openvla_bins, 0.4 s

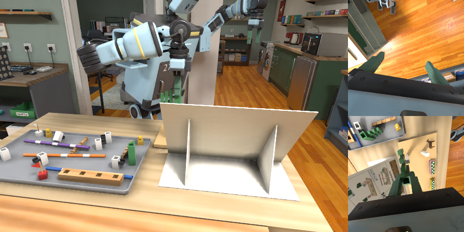R 14 -92 815, -2 91 40, 13 -40 91, 22. L 482 -454 1341, -1 92 40, 67 -28 68, 110. Base. Camera 1339, 1 -92 -40

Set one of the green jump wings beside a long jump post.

123 127 132 126 130 128 0 128 128 128 128 128 128 255 128 128 128
